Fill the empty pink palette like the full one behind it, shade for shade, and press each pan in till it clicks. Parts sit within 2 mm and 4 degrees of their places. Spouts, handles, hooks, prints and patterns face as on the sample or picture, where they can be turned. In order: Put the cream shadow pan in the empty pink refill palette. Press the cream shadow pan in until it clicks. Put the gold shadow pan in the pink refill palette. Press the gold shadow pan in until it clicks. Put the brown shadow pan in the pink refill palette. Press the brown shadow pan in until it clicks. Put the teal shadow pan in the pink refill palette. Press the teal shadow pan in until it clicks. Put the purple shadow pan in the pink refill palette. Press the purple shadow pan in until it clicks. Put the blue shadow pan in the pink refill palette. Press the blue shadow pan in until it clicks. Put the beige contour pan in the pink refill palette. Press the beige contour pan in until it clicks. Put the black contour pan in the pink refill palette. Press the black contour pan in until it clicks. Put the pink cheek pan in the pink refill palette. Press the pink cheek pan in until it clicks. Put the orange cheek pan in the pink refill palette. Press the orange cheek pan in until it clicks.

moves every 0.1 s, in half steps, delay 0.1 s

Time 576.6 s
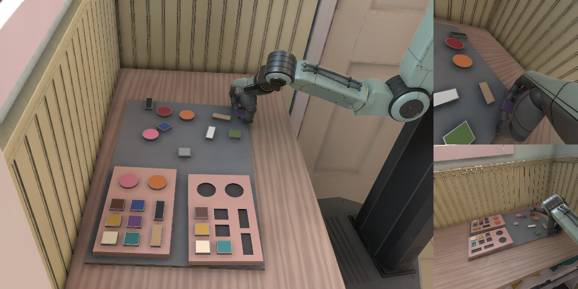C541 R533677483500600499462501592013t522533628i523578630m508553585r487549576e634635458

R492466444499482504500m500500496r500500497
R492474423498476506500m500500496r500501497
R490480409496470505500
R488484404495468507500
R488488404495468507500i501495498m500501499r500501498
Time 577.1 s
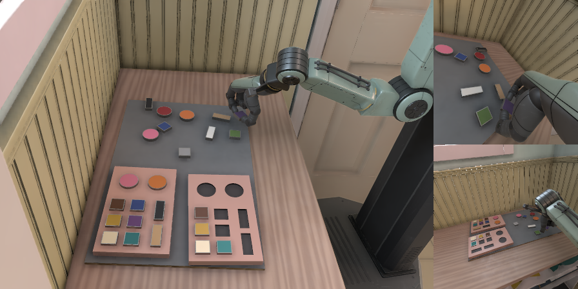C541 R531669466496600498445500584013t522533629i523578630m508553579r487550571e635635458

R488492402494468506500
R488492402494468506500
R488492402495468507500
R488492402495466507500
R488494402493466508500
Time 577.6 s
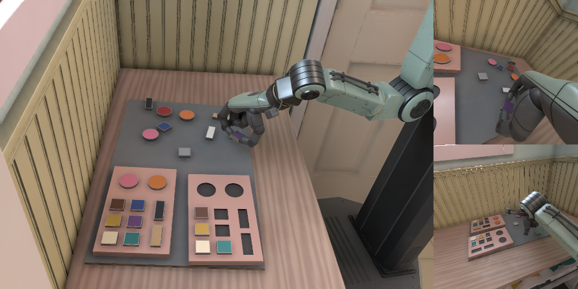C541 R528666439491599493423498564013t522533629i523578630m508554578r487551569e635635458

R487496402493468508500
R486496404494468506500
R486496404494466506500
R488498402495466507500
R488498402495468507500
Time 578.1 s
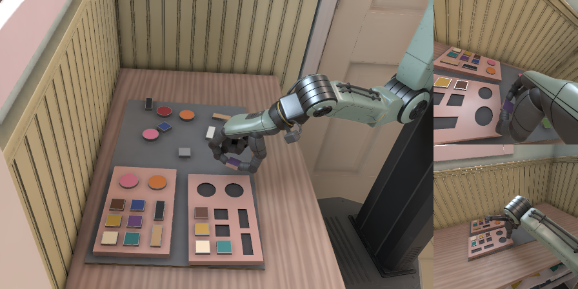C541 R524665411488598486407494536013t522533629i523578630m508554578r487551569e631635455

R487500402494468506500
R486502404493468508500
R486504408493468508500
R486506414495470507500
R490512433496478505500
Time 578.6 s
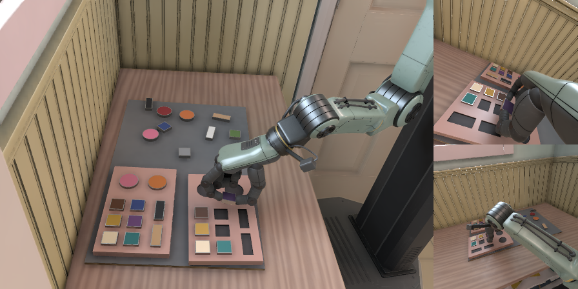C541 R521665384487597478401489507013t522533629i523578630m508554578r487551569e625634449

R494514453497484503500
R496512475
R498508495497498501500
hold
hold
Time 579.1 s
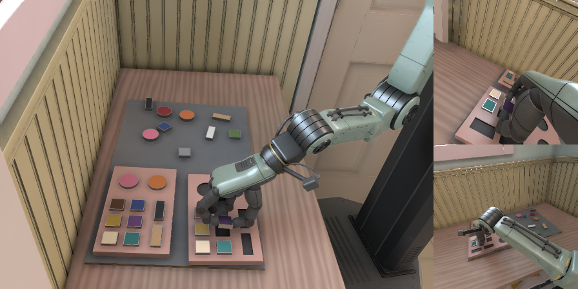C541 R519667372488596476401486494013t522533629i523578630m508554578r487551569e621633446

R500500500
hold
hold
R497512501
R497522501
R497520501
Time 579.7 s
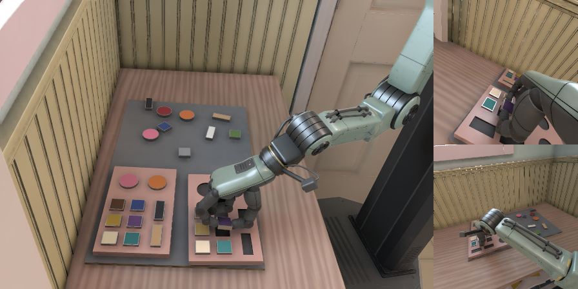C541 R519670373488596475401486494013t522533629i523578630m508554578r487551569e622633446

R497514501
R500512500
R500506500
R501502503
R503502503t500501500i500497499
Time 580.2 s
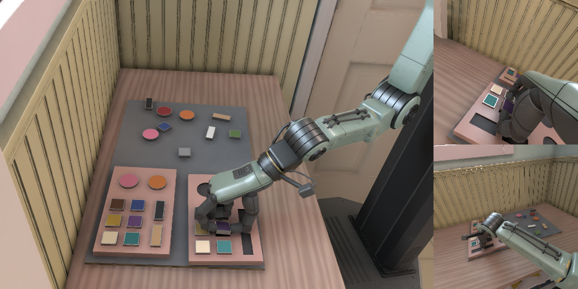C541 R519673373488596475401486494013t522533629i523578630m508554578r487551569e622633447

R503500503i500499500
Rt500499500i500501500
R501500503
Rt500499500
R499500502t500499500i500501500
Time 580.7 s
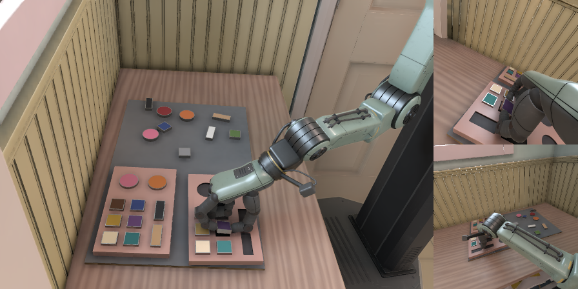C541 R519673373488596475401486494015t522532629i523580631m508554578r487551569e623634447

Rt500496500i500503500
Ri500504500
Rt500497500
Rt500498500i500501500
hold
R500498500
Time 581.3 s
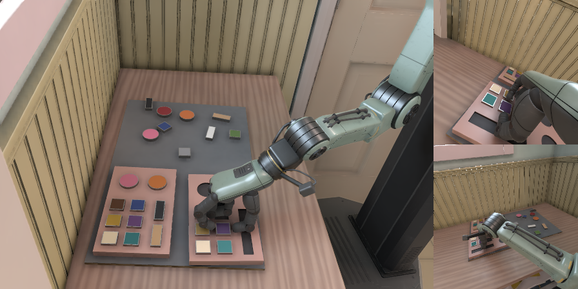C541 R519673374488596475401486494021t522528628i523584631m508554578r487551569e623634447

R501490498506500494500
R503482497516500486500m500499503r500499503
R517486500521502482500t500501500m500499507r500499506
R530494505525502477500m500499508r500499507
R526498503525500477500m500500507r500499506
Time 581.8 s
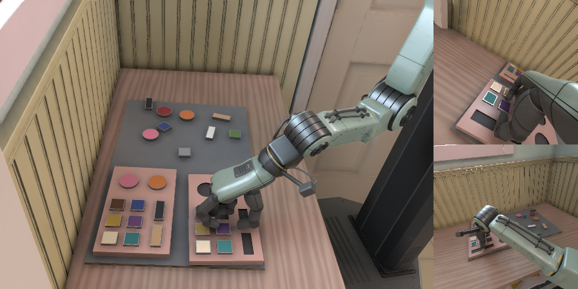C541 R522671374498599487400497494021t522528629i523584631m508552583r487549574e618632443

R516502502523500478500m500500505r500499504
R506514500516500486500r500499503
R500524500
R502528501i499501500r500500501
R504534501
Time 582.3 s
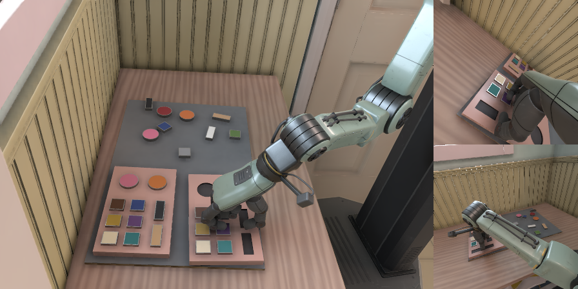C541 R525672375509600500401509495019t522529629i523582628m508552589r487548579e613630437

R506532502i499503503
Ri499505505
Ri498505506
Ri498506507
R506524502t500498500i498509508
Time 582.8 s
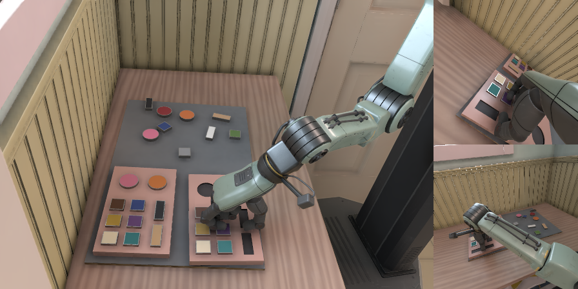C541 R525673375507600499400507495019t522529629i523581626m508552589r487548580e613630438

R506502502i498510508
R502476507503500492500i498511507
R485462531502508494500i498510504
R466458558501516498500i499502500
R456470580501520503500i501496497
